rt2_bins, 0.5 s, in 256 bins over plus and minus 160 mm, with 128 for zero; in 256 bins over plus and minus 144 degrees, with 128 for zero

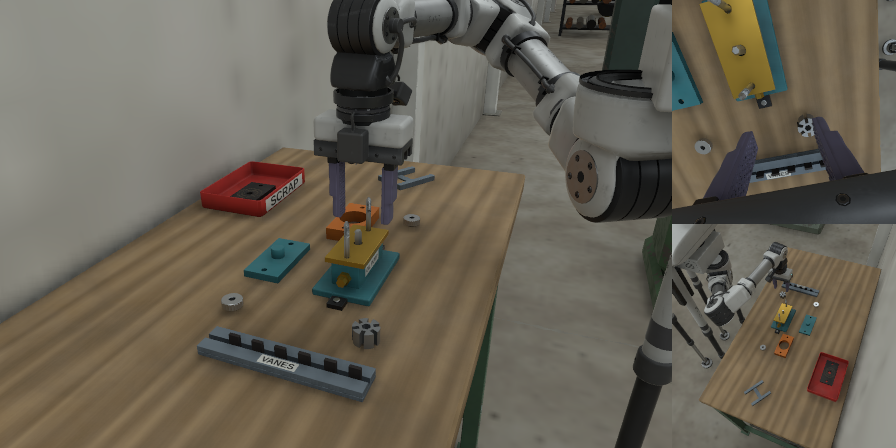R 534 74 1033, 0 0 -100, -100 0 0, 54. Base. Camera 321 667 1316, 35 -83 -43, -92 -38 -2

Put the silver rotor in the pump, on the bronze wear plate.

0 109 171 69 128 128 128 130 128 128 128
